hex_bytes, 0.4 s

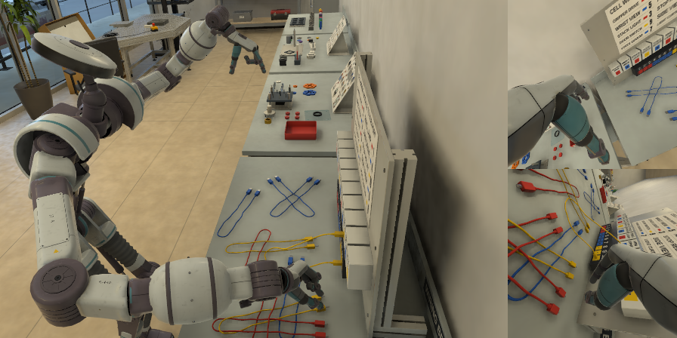R 121 881 786, 64 77 -7, 18 -6 98, 9, tips 22 37 153, 23 79 155, 9 54 93. L -60 519 1754, 0 100 0, -99 0 14, 85, tips 21 14 152, 22 -129 153, 8 -54 93. Base. Camera 1830, -3 50 86, 100 6 0

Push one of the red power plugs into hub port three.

8A173D8AD800800800EC6800800800800800800800800800800800800800800800490800800800800800800800800800800800800
